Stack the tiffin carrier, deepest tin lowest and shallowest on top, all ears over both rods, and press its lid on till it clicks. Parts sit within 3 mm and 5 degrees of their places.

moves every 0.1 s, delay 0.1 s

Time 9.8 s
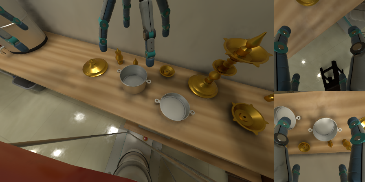C561 R499531298500600500465500594126t500427623i572500623m500572623r428500623e568489280 L418534299500600500597500475126t500573623i573500623m500427623r427500623e358453270 E515561

R499523499e497530497 L500523500e499529500
R499518499e497528498 L500518500e499526499
R500510499e498523499 L500511499e499518497
R500503499e498513499 L500503499e499509498
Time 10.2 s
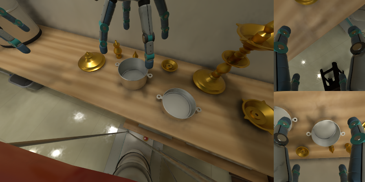C561 R498531298500600500465500594126t500427623i572500623m500572623r428500623e567494279 L418534300500600500597500475126t500573623i573500623m500427623r427500623e357456269 E515561

Re499504499
hold
hold
hold
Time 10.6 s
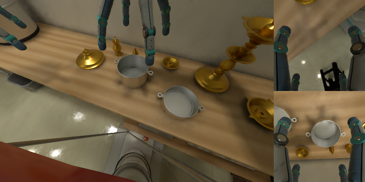C561 R498530298500600500465500594126t500427623i572500623m500572623r428500623e567493279 L418533300500600500597500475126t500573623i573500623m500427623r427500623e357455269 E515561

E495498
E477492
E448483
E414472
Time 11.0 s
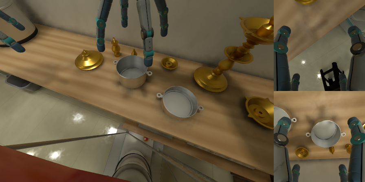C561 R497530297500600500462500593126t500427623i572500623m500572623r428500623e565493280 L416534297500600500598500478126t500573623i573500623m500427623r427500623e356456264 E513561

E385463
E366456
E359454
E365456
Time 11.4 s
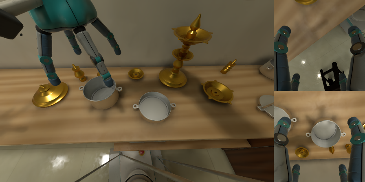C551 R465534285500600500421500561126t500427623i572500623m500572623r428500623e533497304 L395537244500600500596500529126t500573623i573500623m500427623r427500623e359459186 E483551

E383462
E413472
E448483
hold
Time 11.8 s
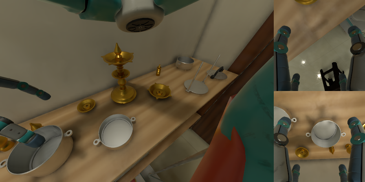C543 R444537262500600500402500520126t500427623i572500623m500572623r428500623e496500310 L399540195500600500573500569126t500573623i573500623m500427623r427500623e393462127 E457543

hold
hold
hold
hold
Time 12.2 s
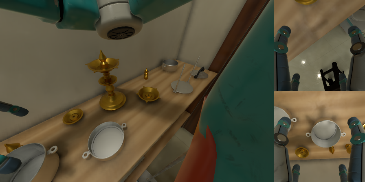C541 R441537257500600500401500512126t500427623i572500623m500572623r428500623e490500309 L403540186500600500567500575126t500573623i573500623m500427623r427500623e402463118 E452541

hold
R496506501e499496501
R492514502e497493501
R489523502e498499498
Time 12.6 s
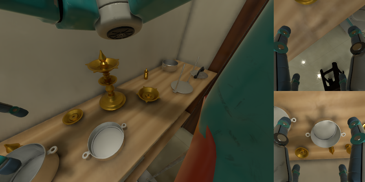C541 R440540257500600500401500512126t500427623i572500623m500572623r428500623e489499309 L403541186500600500567500575126t500573623i573500623m500427623r427500623e402463118 E452541

R488529502500499500500
R492526501
R497519500
R500510500
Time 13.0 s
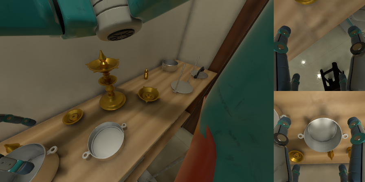C541 R436550258501600500401501511126t500427623i572500623m500572623r428500623e489501307 L403540186500600500567500575126t500573623i573500623m500427623r427500623e402463118 E452541

R500502500500500501500
R500499500
hold
R500500499
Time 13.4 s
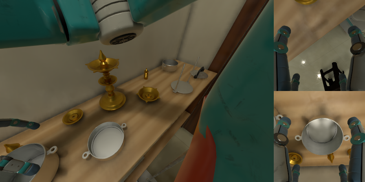C541 R436553258500600500401500511126t500427623i572500623m500572623r428500623e489502307 L403540186500600500567500575126t500573623i573500623m500427623r427500623e402463118 E452541

R498506499
R496514499
R496523499
R497528499
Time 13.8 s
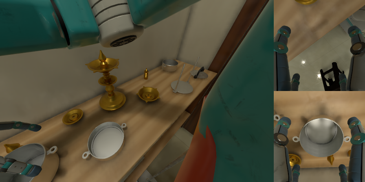C541 R434558258500600500401500511126t500427623i572500623m500572623r428500623e490505304 L403540186500600500567500575126t500573623i573500623m500427623r427500623e402463118 E452541

R499524500
R500517500
R501509500
hold
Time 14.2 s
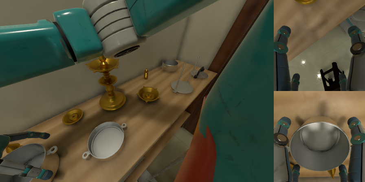C541 R434568258500600500401500511126t500427623i572500623m500572623r428500623e491508302 L403540186500600500567500575126t500573623i573500623m500427623r427500623e402463118 E452541

hold
hold
Rt500508500i492500500m500492500r508500500
Rt500512500i488500500m500488500r512500500
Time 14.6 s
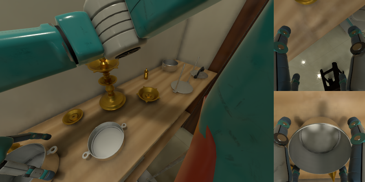C541 R434568258500600500401500511126t500428623i572500623m500572623r428500623e491508302 L403540186500600500567500575126t500573623i573500623m500427623r427500623e402463118 E452541

Rt500511500i489500500m500489500r511500500
Rt500509499i490500499m500490499r510500499
Rt500506500i491500500m500491500r509500500
Ri502500500m500501500r500500499
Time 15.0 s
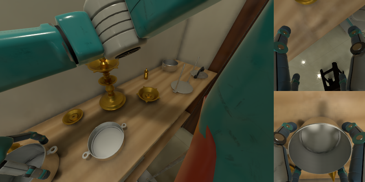C541 R434568258500600500401500511105t500441623i560500623m500559623r441500623e491508302 L403540186500600500567500575126t500573623i573500623m500427623r427500623e402463118 E452541

Rt500498501i494500501m500494501r506500501
Rt500503502i486500502m500486502r513500502
R500499499t500507502i478500501m500479501r519500501
Rt500509502i480500501m500482501
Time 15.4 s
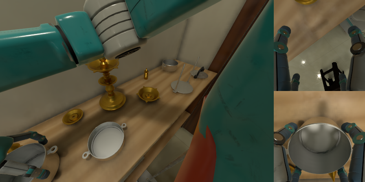C541 R434568258500600500401500511104t500440624i559500624m500558624r442500623e491508302 L403540186500600500567500575126t500573623i573500623m500427623r427500623e402463118 E452541

R501494499
R501485499
R500473500t500508501
R500460500
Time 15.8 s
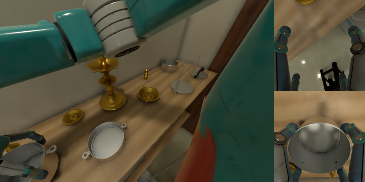C541 R434564257500600500401500511103t500441625i558500624m500557624r442500624e490506304 L403540186500600500567500575126t500573623i573500623m500427623r427500623e402463118 E452541

R501452501r518499501
R504448503
R507447506e495473514
R510447509e496462520
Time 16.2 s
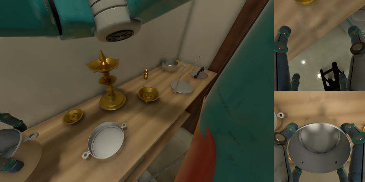C541 R435543259500600500401500511103t500441625i558500624m500557624r442500624e488496309 L403540186500600500567500575126t500573623i573500623m500427623r427500623e402463118 E452541

R514450514e500453527
R519453518i481499500r518499500e506452530
R523457522i481499500r518499500e513456531
R527462526i481498500r518498500e520462532
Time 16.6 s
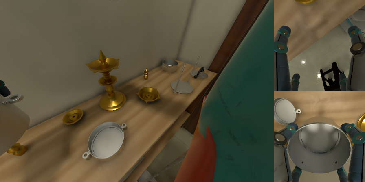C541 R441524264499600500401499511103t500441625i558500624m500557624r442500624e489481318 L403541186500600500567500575126t500573623i573500623m500427623r427500623e402463118 E452541

R532469529i481498501r518498501
R534474532i481498501r518498501e532479533
R536480534i481498501r518498501e537478532
R537485535i481498500r518498500e541485530
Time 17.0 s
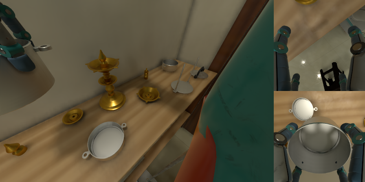C541 R454510277499600500401499510103t500441625i558500624m500557624r442500624e500467332 L403540186500600500567500575126t500573623i573500623m500427623r427500623e402462118 E452541

R538490535i481498500r518498500
R539494536i481498500r518498500
R539494536i481498500r518498500
R540496535500500499500i481497500r518497500
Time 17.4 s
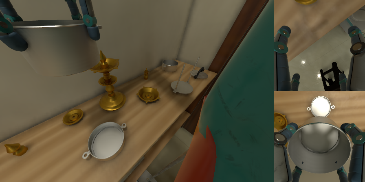C541 R472506295499600500401499510103t500441625i558500624m500557624r442500624e526464348 L403541186500600500567500575126t500573623i573500623m500427623r427500623e402463118 E452541

R540497534i481497500r518497500
R541498533i481497500r518497500
R542499532i481497501r518497501
R543500531i481497501r518497501
